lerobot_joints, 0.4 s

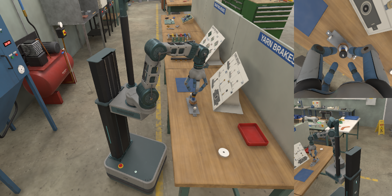R joints 35 -78 5 105 0 71 115, 442 140 147, 0 0 -100, 32 -95 0, 53, tips 0 -36 158, 36 0 158, 0 36 158, -36 0 158. Torso joints 580. Base. Camera 561 -870 827, -34 72 -61, 92 40 -4
{"j1.pos": 34.6, "j2.pos": -78.2, "j3.pos": 4.7, "j4.pos": 104.7, "j5.pos": -0.3, "j6.pos": 70.6, "j7.pos": 115.4, "grip.pos": 33, "thumb_x.pos": 0.0, "thumb_y.pos": -36.2, "thumb_z.pos": 157.5, "index_x.pos": 35.7, "index_y.pos": 0.0, "index_z.pos": 157.6, "middle_x.pos": 0.0, "middle_y.pos": 35.6, "middle_z.pos": 157.6, "ring_x.pos": -35.6, "ring_y.pos": 0.0, "ring_z.pos": 157.6, "t1.pos": 580.1, "forward.pos": 0.0, "left.pos": 0.0, "turn_left.pos": 0.0}

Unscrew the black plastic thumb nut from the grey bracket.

{"j1.pos": 39.3, "j2.pos": -83.1, "j3.pos": 8.6, "j4.pos": 105.4, "j5.pos": -0.2, "j6.pos": 66.1, "j7.pos": 148.3, "grip.pos": 31, "thumb_x.pos": 0.0, "thumb_y.pos": -35.0, "thumb_z.pos": 157.4, "index_x.pos": 34.3, "index_y.pos": 0.0, "index_z.pos": 157.1, "middle_x.pos": 0.0, "middle_y.pos": 34.4, "middle_z.pos": 157.0, "ring_x.pos": -34.4, "ring_y.pos": 0.0, "ring_z.pos": 157.0, "t1.pos": 580.1, "forward.pos": 0.0, "left.pos": 0.0, "turn_left.pos": 0.0}
